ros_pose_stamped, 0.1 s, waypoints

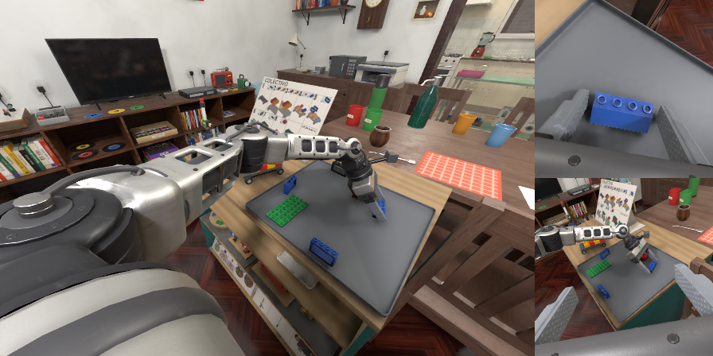R 340 -135 381, 51 77 -38, 85 -53 4, 110. L 629 128 25, 24 -60 -77, -93 -37 0, 77. Base. Head 46 36. Camera 101 63 431, 56 58 -59, 72 -70 0
right_pose: {position: {x: 0.3401, y: -0.1345, z: 0.3806}, orientation: {x: -0.721, y: -0.413, z: -0.495, w: 0.253}}
right_gripper: {position: 0.1100}
left_pose: {position: {x: 0.6286, y: 0.1282, z: 0.0246}, orientation: {x: 0.778, y: -0.527, z: 0.283, w: 0.192}}
left_gripper: {position: 0.0774}
base: {forward: 0.0000, left: 0.0000, turn_left: 0.000}
head: {pan: 0.802, tilt: 0.629}

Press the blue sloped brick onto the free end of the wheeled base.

right_pose: {position: {x: 0.3402, y: -0.1336, z: 0.3805}, orientation: {x: -0.721, y: -0.413, z: -0.495, w: 0.253}}
left_pose: {position: {x: 0.6284, y: 0.1284, z: 0.0247}, orientation: {x: 0.780, y: -0.524, z: 0.284, w: 0.193}}
head: {pan: 0.797, tilt: 0.621}
